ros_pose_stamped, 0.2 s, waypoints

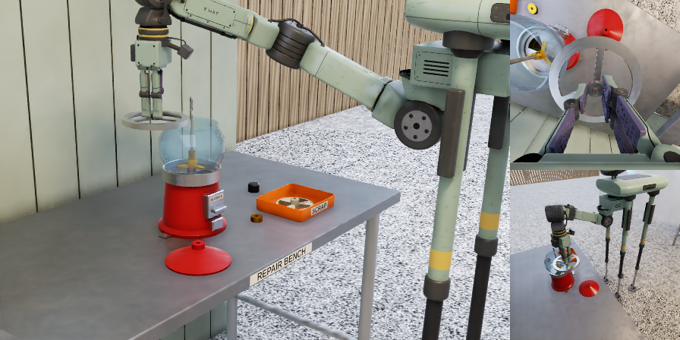R 683 380 330, 0 1 -100, -42 91 1, 22. Base. Camera -368 1381 645, 58 -76 -30, -79 -62 2
pose: {position: {x: 0.6834, y: 0.3799, z: 0.3303}, orientation: {x: -0.215, y: 0.977, z: 0.004, w: 0.002}}
gripper: {position: 0.0216}
base: {forward: 0.0000, left: 0.0000, turn_left: 0.000}

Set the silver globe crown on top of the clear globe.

pose: {position: {x: 0.7042, y: 0.2923, z: 0.3931}, orientation: {x: -0.122, y: 0.992, z: 0.001, w: 0.000}}
gripper: {position: 0.0017}
base: {forward: 0.0004, left: 0.0005, turn_left: 0.000}
